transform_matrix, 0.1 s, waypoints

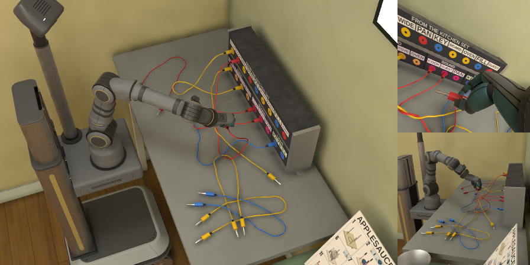R 490 -216 152, 20 27 -94, 95 -30 12, 3, tips 12 28 104, 14 49 105, 6 38 53. Base. Camera 3 -1335 1580, 20 61 -77, 94 -34 -2
matrix: 0.248 0.948 0.200 0.490 0.916 -0.297 0.270 -0.216 0.315 0.116 -0.942 0.152; gripper: 0.003; thumb: 0.012 0.028 0.104; index: 0.014 0.049 0.105; middle: 0.006 0.038 0.053
base: 0.000 0.000 0.000

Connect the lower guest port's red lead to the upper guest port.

matrix: 0.565 0.727 0.390 0.514 0.734 -0.659 0.163 -0.261 0.375 0.194 -0.906 0.177; gripper: 0.000; thumb: 0.015 0.044 0.098; index: 0.016 0.033 0.099; middle: 0.006 0.037 0.054
